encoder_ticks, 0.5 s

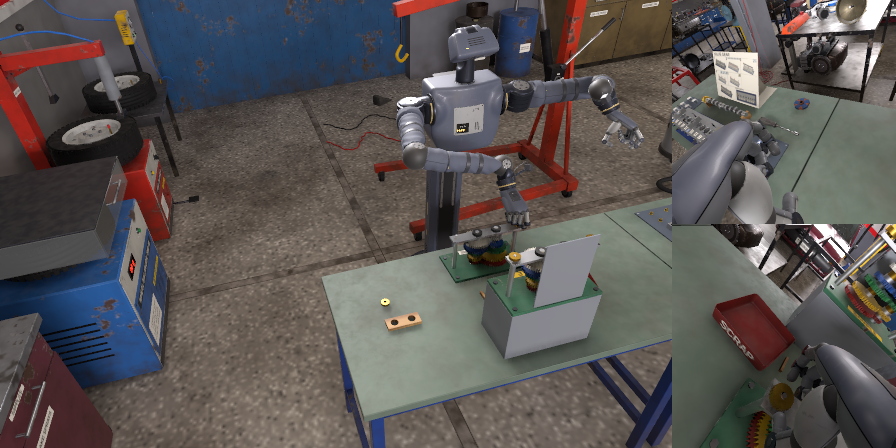R joints 88 16 -102 102 -132 73 -93, 533 32 154, 0 0 -100, 99 16 0, 24, tips 16 20 107, 16 74 107, 6 44 74, -10 40 66, -22 39 60. L joints 76 88 -54 126 65 -92 95, 464 419 356, 28 -20 -94, -57 -82 1, 30, tips 16 -16 107, 16 -78 108, 6 -43 74, -10 -40 66, -22 -39 59. Torso joints 781. Base. Camera 1788 -723 1230, -80 7 -60, 15 98 -9
3052,2234,883,3206,543,2874,990,24,16,20,107,16,74,107,6,44,74,-10,40,66,-22,39,60,2907,3046,1439,3480,2782,1007,3132,30,16,-16,107,16,-78,108,6,-43,74,-10,-40,66,-22,-39,59,781,0,0,2048

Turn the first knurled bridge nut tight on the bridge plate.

3045,2232,878,3204,533,2870,995,23,17,23,107,17,71,108,6,44,74,-11,40,66,-21,39,60,2907,3045,1439,3480,2782,1006,3132,30,16,-15,107,16,-79,108,6,-43,74,-10,-40,66,-22,-39,59,781,0,0,2048
